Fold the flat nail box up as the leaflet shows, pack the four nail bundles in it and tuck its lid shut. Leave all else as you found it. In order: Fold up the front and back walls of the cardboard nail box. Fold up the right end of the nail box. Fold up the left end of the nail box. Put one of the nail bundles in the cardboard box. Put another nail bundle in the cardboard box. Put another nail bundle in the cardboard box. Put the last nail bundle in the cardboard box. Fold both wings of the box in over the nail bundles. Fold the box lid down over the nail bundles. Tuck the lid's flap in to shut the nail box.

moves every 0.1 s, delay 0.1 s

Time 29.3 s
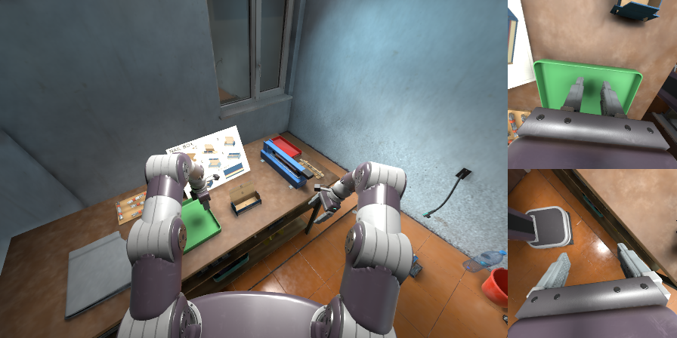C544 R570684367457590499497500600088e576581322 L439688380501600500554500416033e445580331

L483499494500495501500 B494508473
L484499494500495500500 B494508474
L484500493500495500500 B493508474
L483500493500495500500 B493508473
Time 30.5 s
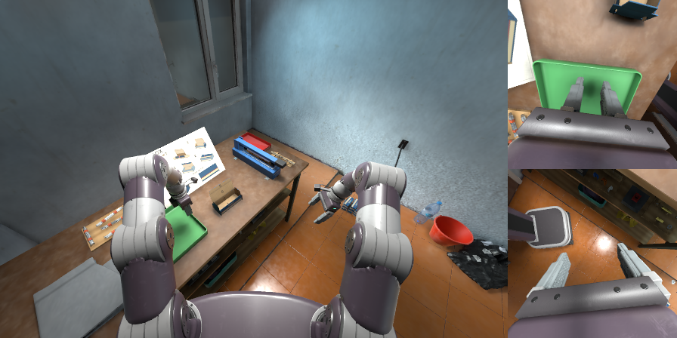C544 R570684367457590499497500600088e577581322 L419688372501600500572500430033e433578327

L485499490500495501500 B493509474
L486500490500494500500 B493508474
L485499489500494500500 B493508473
L486499489500495500500 B494508474
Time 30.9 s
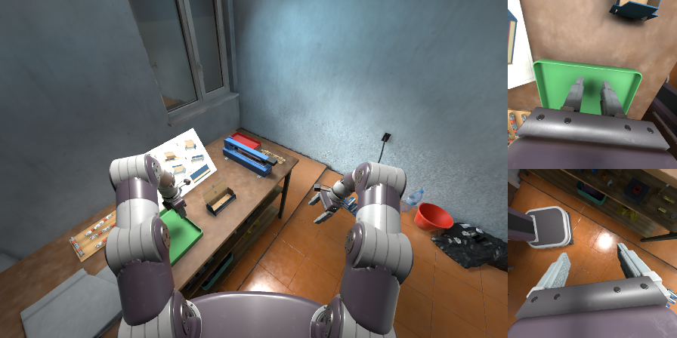C544 R570684367457590498497500600088e576581323 L414688368500600500577500436033e429577325

L487499489500495500500 B493508474
L486500489500495500500 B493508474
L486499489500495500500 B493508474
L487498488500495500500 B494508474
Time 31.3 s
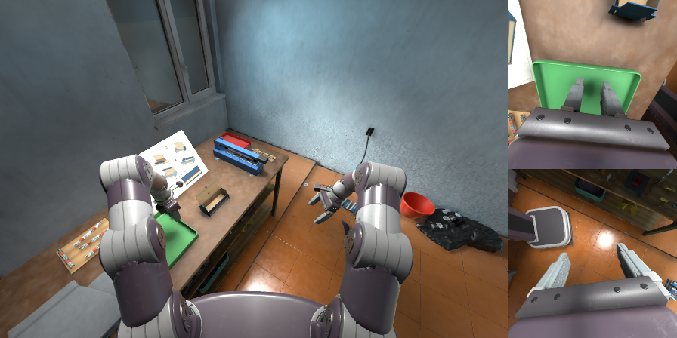C544 R570684367457590499497500600088e576581322 L407688364500600501582500442033e425576323

L487499488500495500500 B494508475
L488500488500495500500 B494508475
L488499489500495501500 B493508475
L488499488500495501500 B493508475
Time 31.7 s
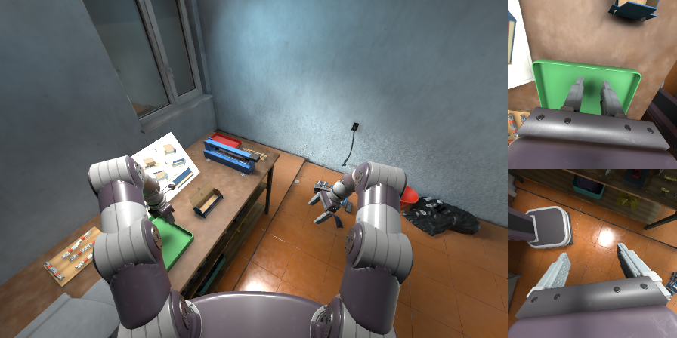C544 R570684367457590499497500600088e576582323 L402688360500600501585500448033e422576321

L489499487500495500500 B494508476
L489499487500495500500 B494508476
L489499489500496500500 B494507476
L489499489499496500500 B494507476
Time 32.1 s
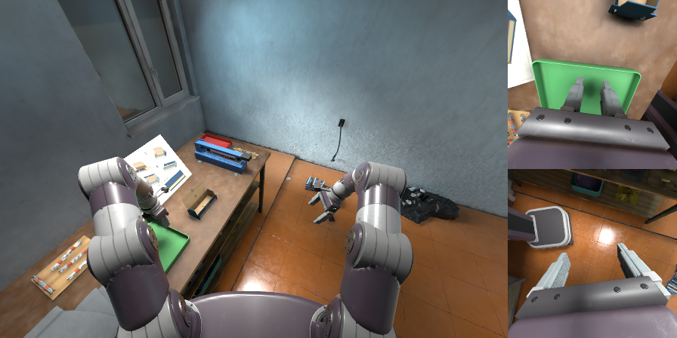C544 R570684367457590499497500600088e577582322 L397688355500600501589501455033e419574318

L490499488500495500500 B494507477
L490499488500495500500 B494507477
L491499487500495500500 B494507477
L491499487500496500500 B495507478
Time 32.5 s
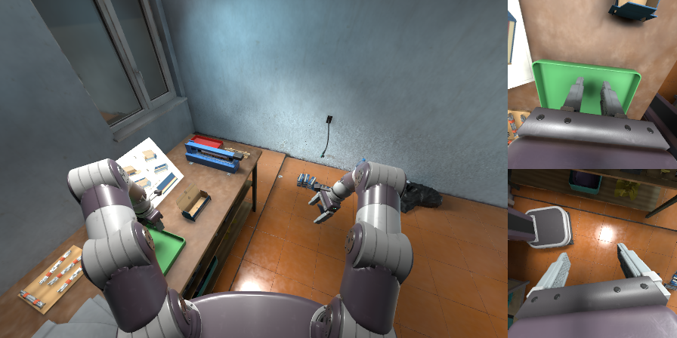C544 R570684367457590499497500600088e576582323 L393688351500600501592500460033e416574316

L492499488500496500500 B495507479
L492499489500496500500 B495507479
L492499488500496500500 B494507479
L492499487500496500500 B494506480
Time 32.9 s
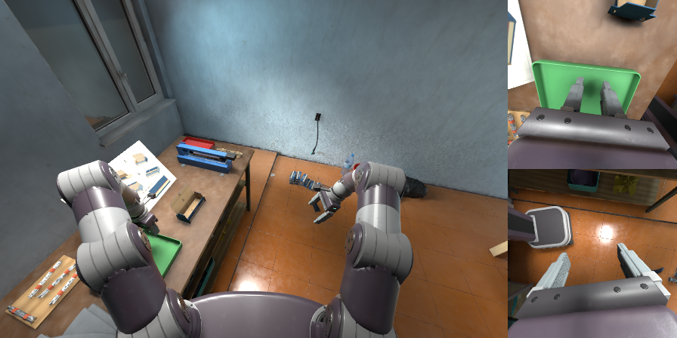C544 R570684367457590499497500600088e576582323 L390688346500600501594500466033e414573314

L493499487500496501500 B495506480
L493499489500496501500 B495506480
L493499490500496500500 B495506481
L493500489500496500500 B495506482
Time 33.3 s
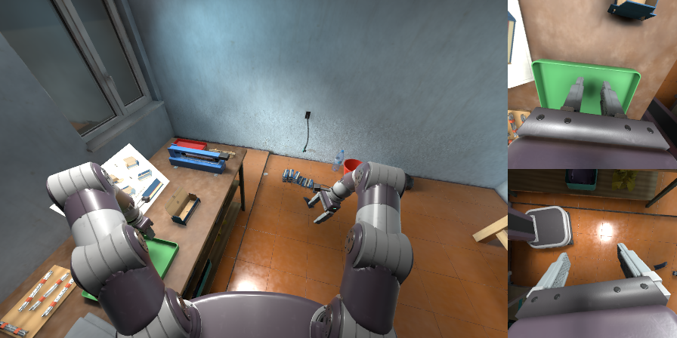C544 R570684368457590499497500600088e576582324 L386688342500600501596501471033e411572311

L494499489500497500500 B496506482
L495499489500497500500 B496505483
L495499490499497500500 B496505483
L496499490499497500500 B496505484
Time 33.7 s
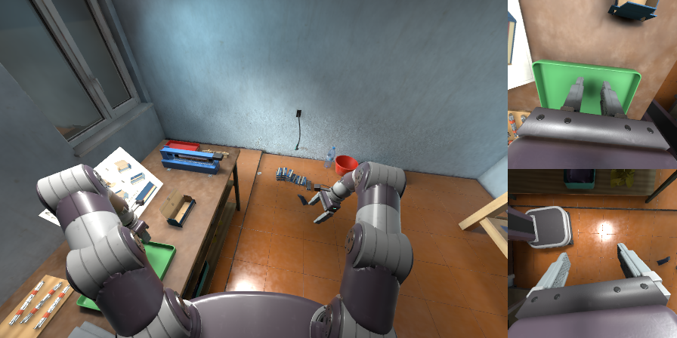C544 R570684367457591499497500600088e576582324 L384688337500600501597500476033e410572309

L496499490500497500500 B496505484
L495499490500497500500 B496504485
L496499490500497500500 B496504485
L497499491500497500500 B496504487
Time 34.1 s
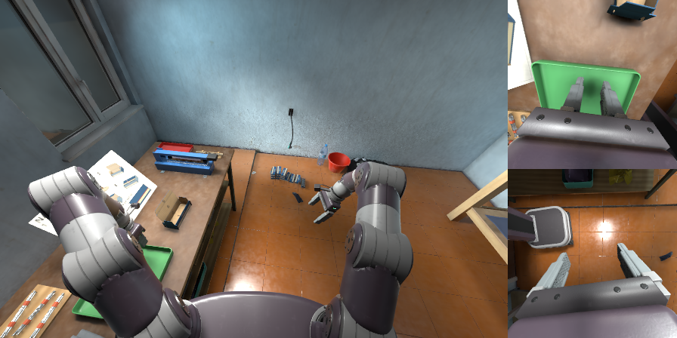C544 R570684367457590499497500600088e577582323 L381688333500600500598500481033e408571307

L497499492500497500500 B496505487
L496499492500497500500 B497504487
L496499492 B497504488
L497499492500498500500 B497503489
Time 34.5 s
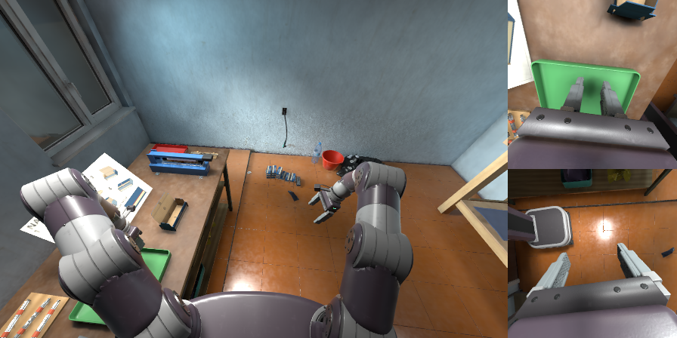C544 R570684368458591499497500600088e577582323 L380688330500600500599500485033e406571305

L498499493500498501500 B497503489
L498499493500498501500 B498503490
L498499493500498500500 B498503491
L498499494500498500500 B498503491
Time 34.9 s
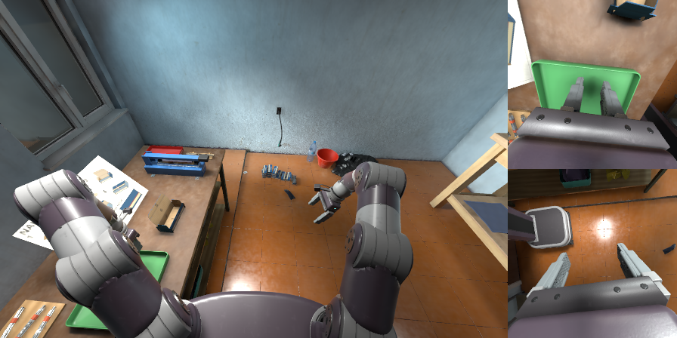C544 R570684368457590499497500600088e576582324 L379688328499600500599501487033e406570304

L498499495500498500500 B498503492
L499499495 B498503493
L499499494500499500500 B498502493
L499499495500499500500 B498501494
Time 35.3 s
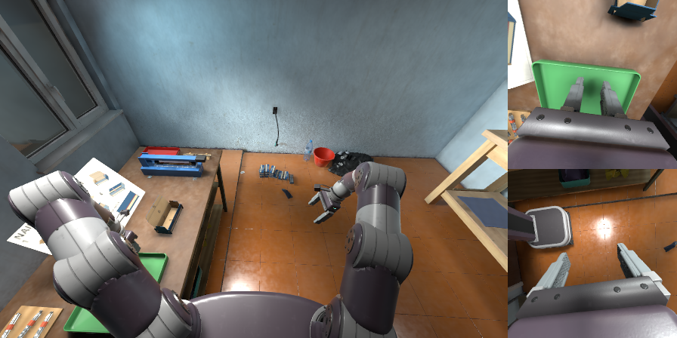C544 R570684367457590499497500600088e576582324 L378688326500600500599500490033e405570302

L499499496500499500500 B498501495
L500499497500499500500 B499502495
L500499497 B499502495
L499499497500499500500
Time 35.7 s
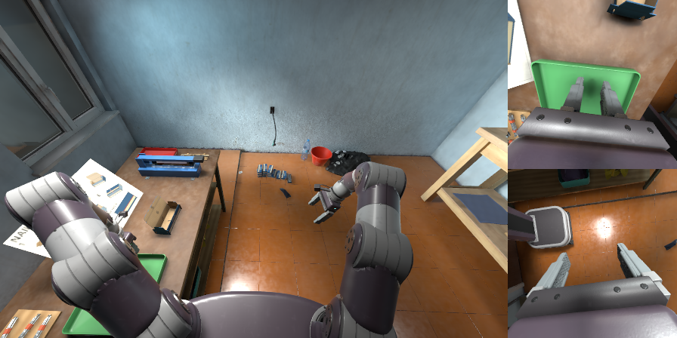C544 R570684368457590499497500600088e576582324 L377688324500600500600500491033e404570302

Re500501499 Le497498501 B499500498
hold
L501499498 B500500498
hold
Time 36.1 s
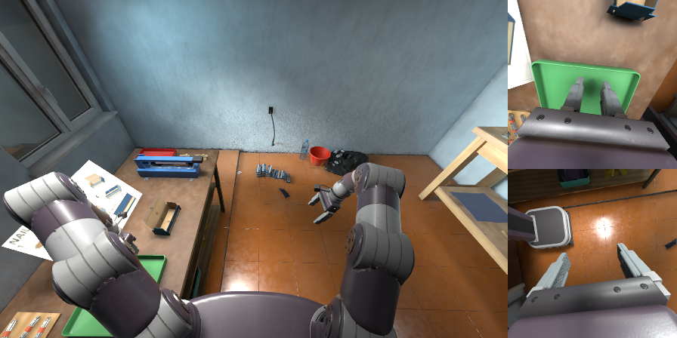C544 R570685368457591499497500600088e576583323 L377689324500600500600500492033e404570302

L500499499
hold
hold
L498498496
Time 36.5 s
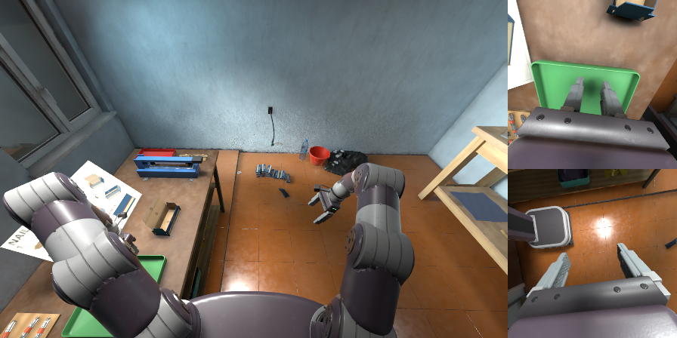C544 R570685367457591499497500600088e576583323 L377689323500600500600500492033e404570301

L487495482500499500500
L475492467
L469490459500498500500
L468490458
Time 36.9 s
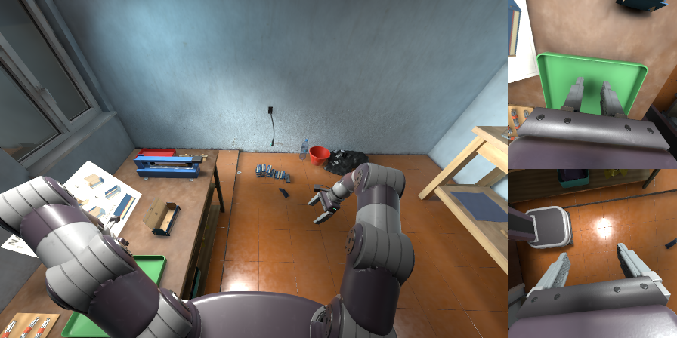C544 R570685367457590498497500600088e576583323 L370687315500600500600500493033e399569293

L467490458500498500500
L467490458
L468490458499499501500
L468490457499498501500
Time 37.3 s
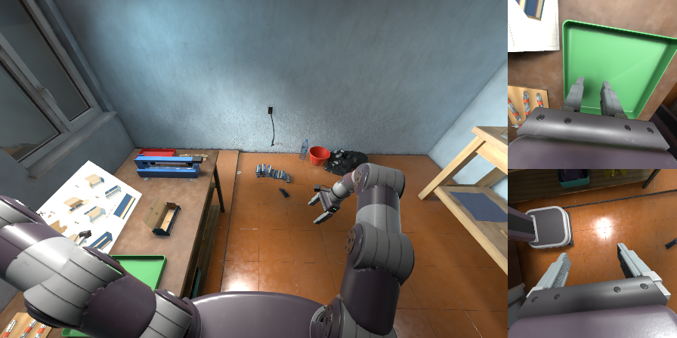C544 R570685368457590499497500600088e576583324 L358683300500600501600500496033e395568285

L468490457
L467490457499498500500
L467491457499498500500
L468495459500498500500
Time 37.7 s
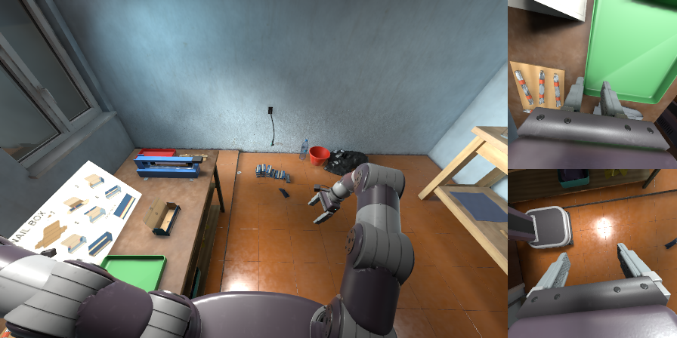C544 R570685368457590499497500600088e576583324 L345680283500600500600500498033e390570273

L469503459500498501500
L470512459
L472523463499499501500
L475532467
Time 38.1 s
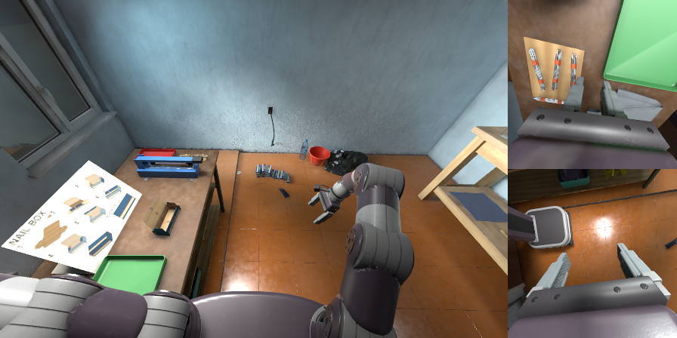C544 R570685368457590499497500600088e576583324 L330682264500600501600500501033e382581261

L478537471
L480537474500499501500
L488524484
L496509493
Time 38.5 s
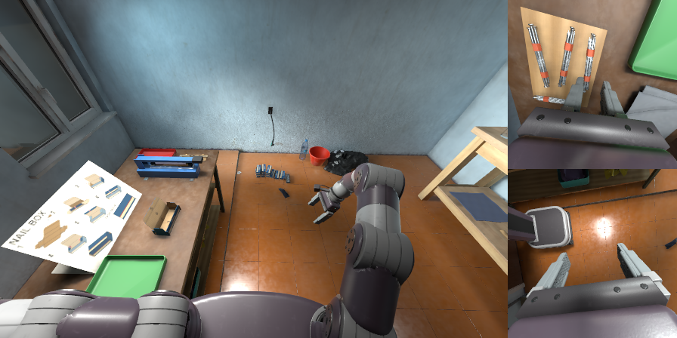C544 R570685368458591499497500600088e577583324 L321697253501600501600499502033e377598256

L500500499
hold
hold
hold
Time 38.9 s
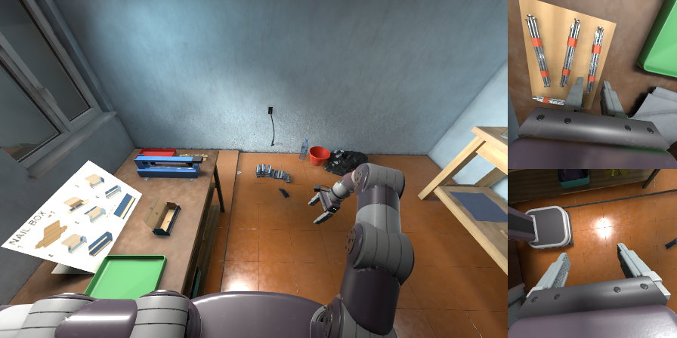C544 R570685368457590499497500600088e576583324 L321698253500600500600500502033e376598256

L499509510500499504500
L498518519500498509500
L499522518499498508500
L500520510500499505500
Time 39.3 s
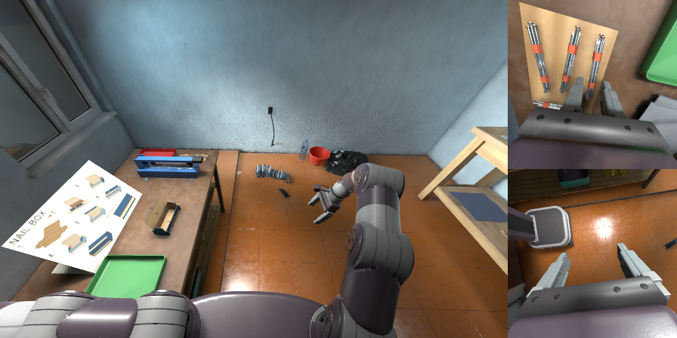C544 R570685368458591499497500600088e576583324 L320702257494600500600506503033e376599258

L500514504
L501509501500500501500
L501503499
L501501499
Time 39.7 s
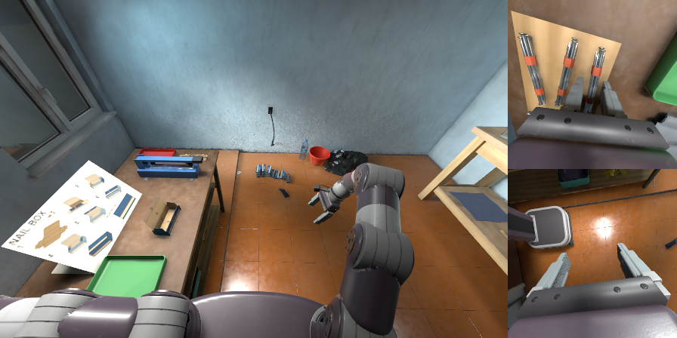C544 R570685368458591499497500600088e576583324 L320708259490600500599510504033e376603260

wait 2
L501501499500500500479
hold
L501500499
hold
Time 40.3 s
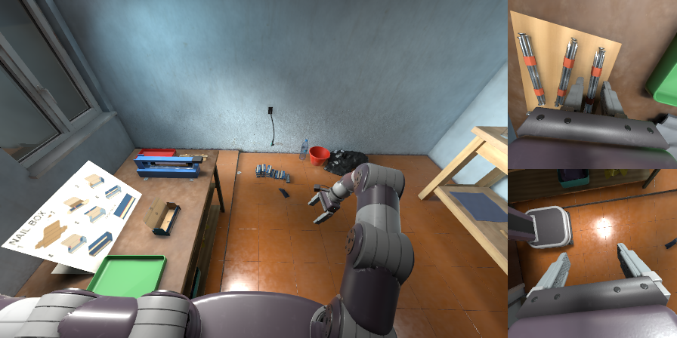C544 R570685368458591499497500600088e576583324 L320708259490599499599510504033e376603260

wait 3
L501500499500500500493
L501497500
L503483502
L506467505
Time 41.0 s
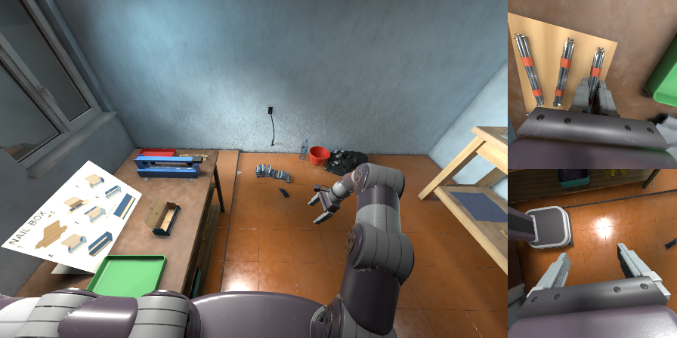C544 R570685368458591499497500600088e576583324 L320708259490600499599510504018e376603260

L514458516
L524459527500501500500
L530464535
L532470537
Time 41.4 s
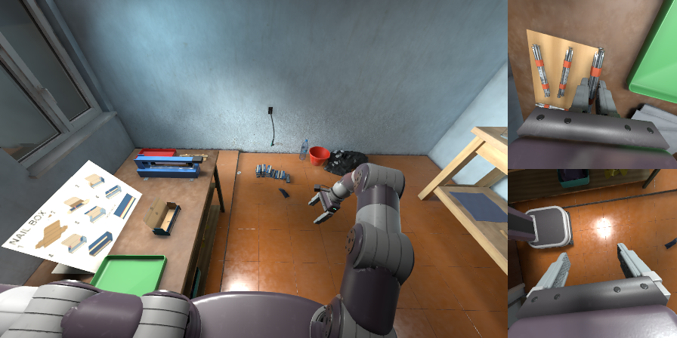C544 R570685368458591499497500600088e577583324 L325694266489599499599511504018e380587264

L534481541501502499500
L536491543
L537497544501502499500
L538499544
